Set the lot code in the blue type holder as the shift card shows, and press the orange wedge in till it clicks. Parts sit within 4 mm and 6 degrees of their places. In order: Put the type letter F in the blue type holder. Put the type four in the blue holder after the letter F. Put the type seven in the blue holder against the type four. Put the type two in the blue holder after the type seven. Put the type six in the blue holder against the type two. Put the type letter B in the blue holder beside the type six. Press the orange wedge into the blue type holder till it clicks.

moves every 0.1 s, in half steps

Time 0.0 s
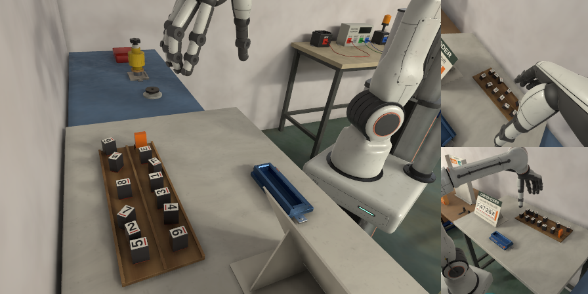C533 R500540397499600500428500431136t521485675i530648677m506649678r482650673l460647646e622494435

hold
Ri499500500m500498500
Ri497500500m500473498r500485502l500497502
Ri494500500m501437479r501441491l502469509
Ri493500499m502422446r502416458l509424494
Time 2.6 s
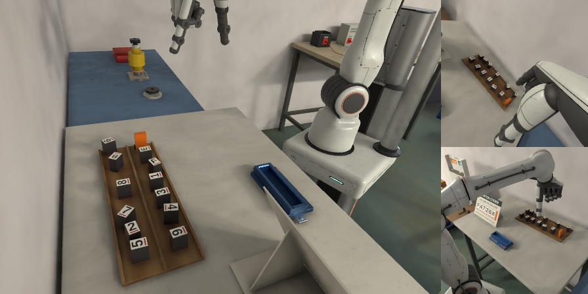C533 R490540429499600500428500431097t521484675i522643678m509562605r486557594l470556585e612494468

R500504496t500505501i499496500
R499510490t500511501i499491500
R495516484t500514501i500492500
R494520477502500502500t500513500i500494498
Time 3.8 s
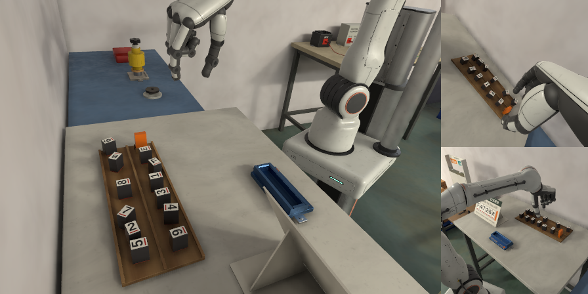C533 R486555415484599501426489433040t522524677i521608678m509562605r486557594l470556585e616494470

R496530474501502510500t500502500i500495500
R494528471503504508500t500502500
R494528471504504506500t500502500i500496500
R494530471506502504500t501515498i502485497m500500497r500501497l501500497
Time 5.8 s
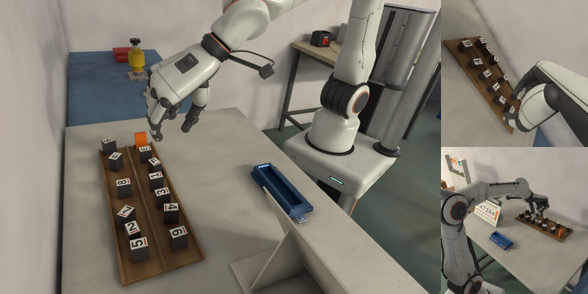C533 R478582394480595524423500437030t521530677i521602678m509562605r486557594l470556584e596494460

hold
hold
R502498502
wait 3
R492508499t500506500i500496500
R480522498
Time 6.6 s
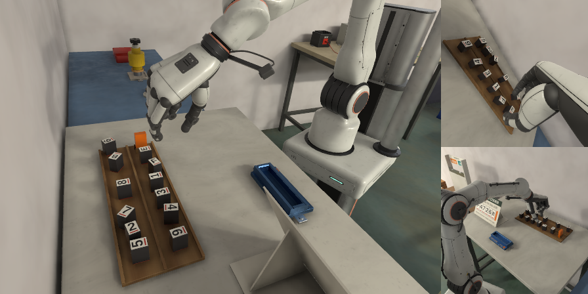C533 R477582394480595524423500437029t521531677i521601678m509562605r486557594l470556584e595494460

R466542497t500506500i500496500
R458554497500498500500t500504500i500496500
R460558497i500496500
R468554498498498500500t500503499r500500499
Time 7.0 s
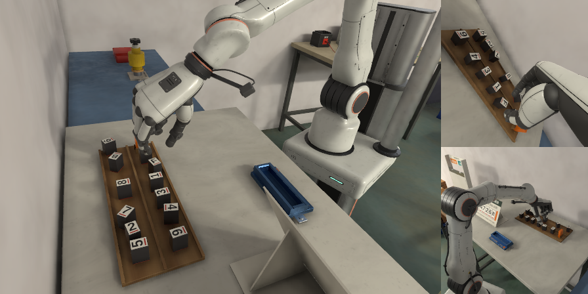C533 R469593393481595525423501436020t521538677i522597678m509561605r486557594l470556584e586497455

R482546499t501511498i501489498m500500497r500500497l501500498
R492536501t500502500i500498500m500501500r499500500l501500500
R498530502t500508498i500491498m500500498r500500498l500500498
R500526502t499497501i499502501m500500502r500500502l500500501
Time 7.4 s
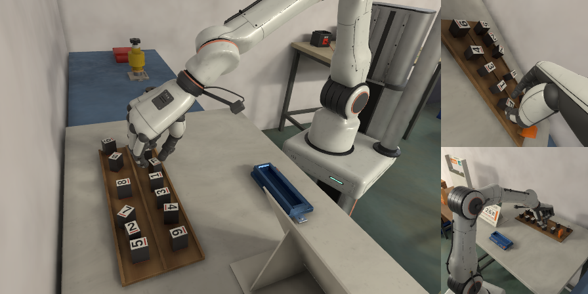C533 R466602392481595524423501436012t522544676i522591677m509562604r486557593l470556584e581498452

R502516502t500503501i500495501r500500501l500500501
Rt500499501i500499501
Rt500505499i500494498m500500499r500500499l500500499
Rt500501500i500498500m500501500r500500501l501500500
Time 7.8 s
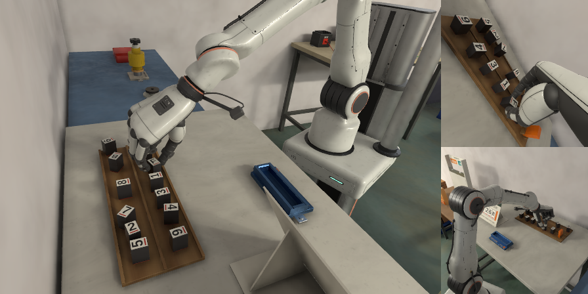C533 R466605393481595524423500436008t522545676i522587678m509561605r486557594l470556584e581498452

Rt500499500i500501500
R500496500t501508498i501492498m500500499r500500499l501500499
R500482500t501518495i502483494m500500495r500500496l500500496
R504464500t502524492i503477492l501500496
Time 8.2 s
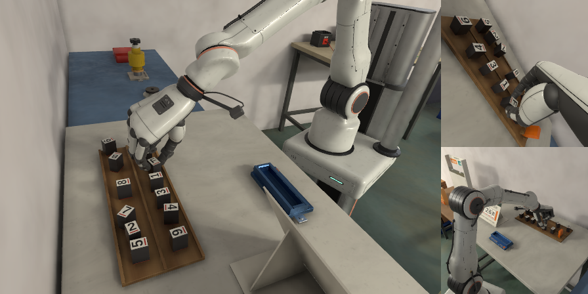C533 R466604392481595524423501436006t522546676i522586677m509562604r486557593l470556584e581498452

R514444499500496500500m500500495r500500496l501501496
R528436496500492500500t502522493m500500496r500500496l501501496
R553444490498482502500m500500496r500500496
R575460486496470502500m500500496r500501496l500501497
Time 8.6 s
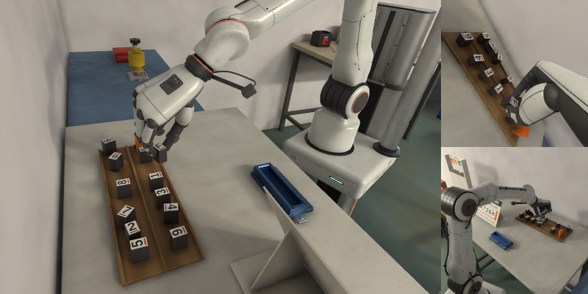C533 R472591391478595522428499430005t521548676i522585677m509563597r486557587l470557578e589496457

R583472484494464504500m500500496r500501496l500501497
R581480484492464505500m500500496r499501496l500501497
R579488486492464503500m500500496r499501496l500501497
R577492486490464501500m500500496
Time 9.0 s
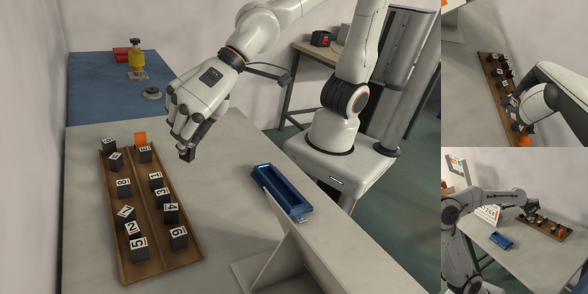C533 R489587387469594510450493414005t521548676i522585677m509563593r486558582l470558574e603494466

R577496486490462501500
R579496484492462499500m500501498r500502498l500501499
R582498482494462498500
R580500482498462496500
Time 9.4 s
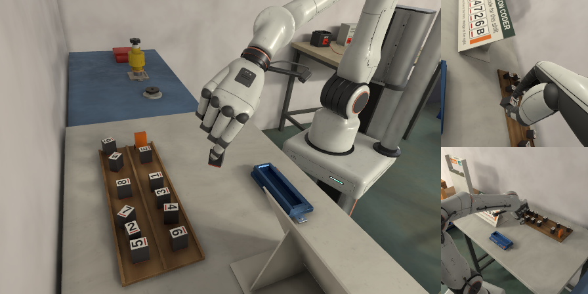C533 R506586383466594496476488404005t521548676i522585677m510564589r486559580l469559572e613494472

R580502482502460496500r499502499
R580504482506460496500
R578508482510462497500
R578508480510462497500
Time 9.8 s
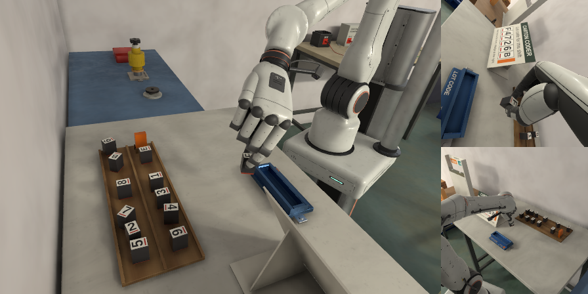C533 R524587378468594491505493400005t521548676i522585677m510564589r485561579l469560572e616495475

R576510482510462497500
R576514482510464497500
R578520482506466498500
R575526484504470498500
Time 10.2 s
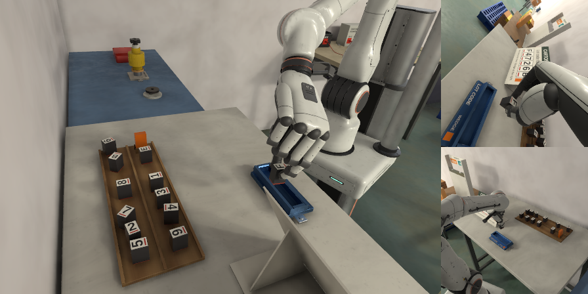C533 R538589374469595490528499404005t521548676i522585677m510564589r485561579l469560572e616495477

R557530488502480496500
R535530493
R516520497
hold
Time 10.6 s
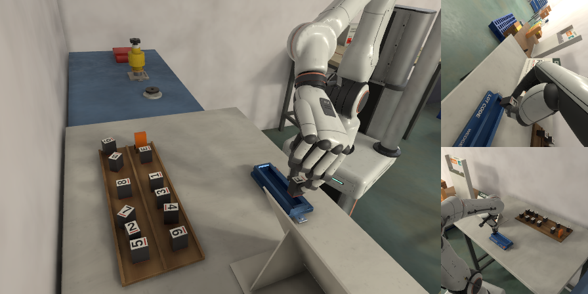C533 R549595372471595488539500408005t521548676i522585677m510564589r485561579l469560572e616495478

hold
hold
hold
hold
R498500500500498500500
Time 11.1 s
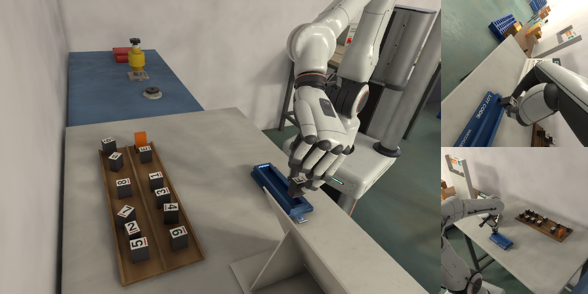C533 R550595372472595488539500408005t521548676i522585677m510564589r485561579l469560572e615495478

hold
R500500502500500500500
hold
hold
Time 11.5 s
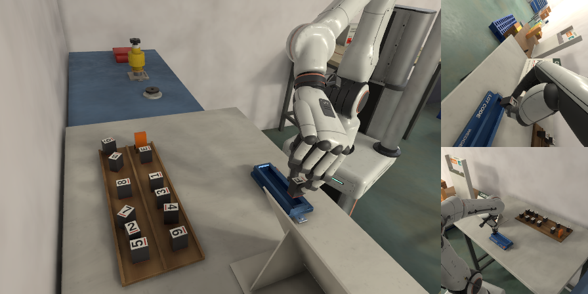C533 R549596372472595488540500408005t521548676i522585677m510564589r485561579l469560572e615495478

R500510498500504498500
R500522494500506494500
R500526496
R500522500
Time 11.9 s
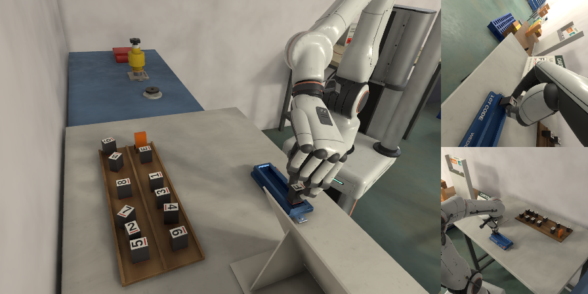C533 R550600371474596489537499407005t521548676i522585677m510564589r485561579l469560572e613494475

R500518502
R500516502
R500512502
R500508502
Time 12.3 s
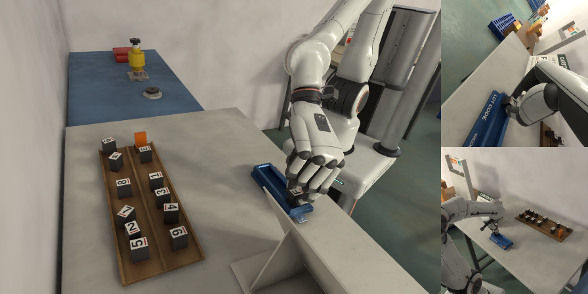C533 R550603371474596489537499407005t521548676i522585677m510564589r485561579l469560572e612494474

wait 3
R500500500t501511497i502489497
R500502500t500501500i500499500
Rt500499500i500501500
Rt500498500i500501500
Rt500498500i500502500
R498498502t500498500i499502500
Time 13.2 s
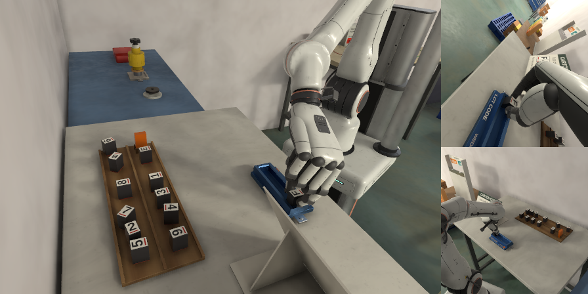C533 R550604371474596489537499407009t521545676i522587678m510564589r485561579l469560572e612494474

R498484502t500497500i499503500
R498466502m500499502r500499502l500499502
R492458499500502500500t500497500i500503500m500501505l500500504
R480458496t500499500i500501500m500499506r500497508l501498505
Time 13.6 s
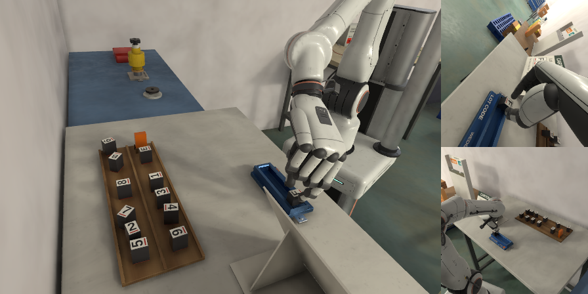C533 R549598371474596489537499407014t521542676i521591678m510563591r485560581l468559574e614494476

R454464495496506496500m500496507r500498505l501497508
R426470492492512493500m499498509r501496506l501498505
R407476489487516489500i499500500m499501506r501497505
R401482488481518489500m499502505l501500502
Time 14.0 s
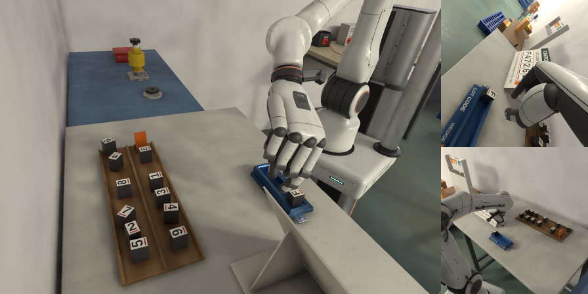C533 R535592369478596485530492405013t521542676i522592678m509561601r486556589l469557581e608494469

R396486490481518491500m500500503r500500503l501500502
R397490488486518493500t500499500m500500503l500500502
R397492484498520496500m500500503r500501502l500500502
R399496480510520497500l500499502
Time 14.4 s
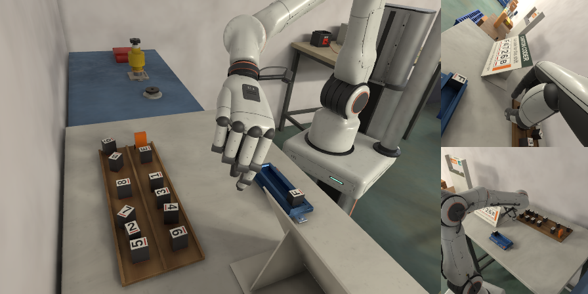C533 R513589365483596480515482403014t521541676i521592678m509561604r486556592l469557583e595494461

R400498476520520498500r500501502
R400502476524520498500i501500500m499501500r499501501l501499501
R407506477520516500500
R421512478512514501500
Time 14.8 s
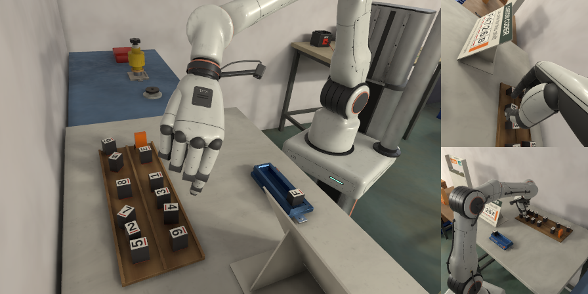C533 R494590362485599496503496400015t521541676i522592678m509562605r486557594l470555585e579499450

R445516482
R469516488502504504500
R488510495
R498502498
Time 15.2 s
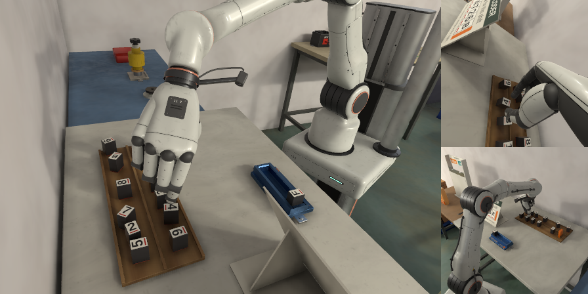C533 R483594359485599501498501400015t521541676i522592678m508562605r486557594l470555585e572503446

Rm499500501
hold
Ri500499500
Ri501499500m499500500
hold
R504496500m499500500
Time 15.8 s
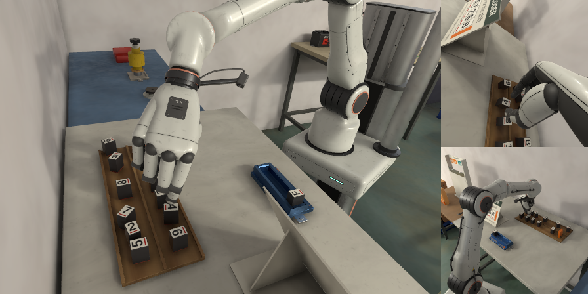C533 R483594358484599501498500400015t521541676i524592678m507562606r486557594l470555585e572503446

Ri501500500m499500500
R502498502m499500500
Ri501500500m499500500
Rm499500500
R500504496i501501500m499500500
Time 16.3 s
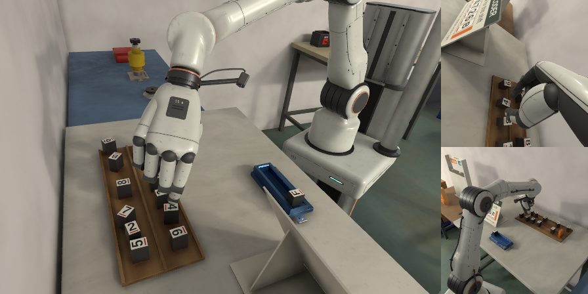C533 R483594358484599501498500400015t521541676i525591678m506562606r486557594l470555585e572503446

R501514486m499500500
R501526482m499500500
R501530488500498500500m499500500
R500530494498498500500m499500500
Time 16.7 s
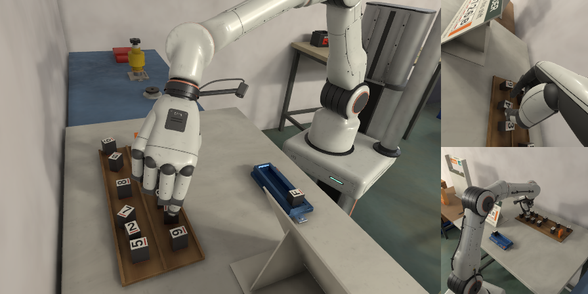C533 R483598355484599501498500400015t521541676i526592678m505562606r486557594l470555585e570504444

R500522498i501500500m499500500
R500520502m499500500
R500516502m499500500
R502512502t500504501i499498500
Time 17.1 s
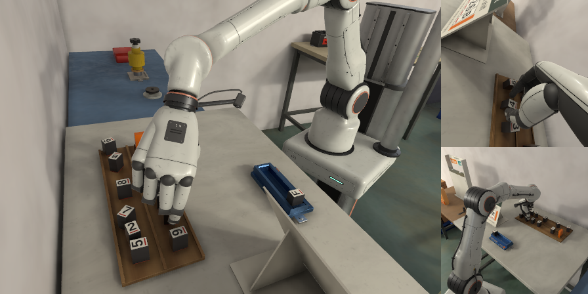C533 R483604355485599500498500400015t521541676i528592678m504562606r486557594l470555585e569505443

R502506502t501510500i500493500
Ri500492500m499500500
Rt500505500i501493500m499500500
Rt500502499i499497498m500500499
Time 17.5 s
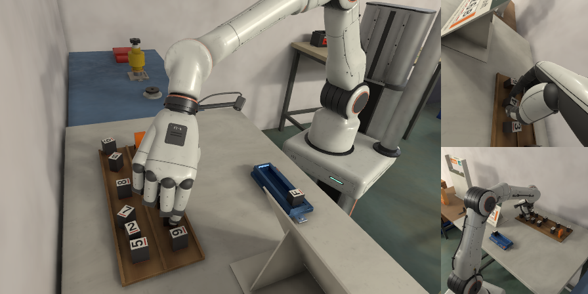C533 R483605355484599500499500400006t521548677i528587679m504562605r486557594l470555585e568505443

Rt501512496i499488495m502500496r500501497l500501497
Rt503522492i500481492m503499495r500500496l501500496
Rt503525491i500479492m502499495r500500496l501501496
Rt504523492m502500495r500500496l501501496
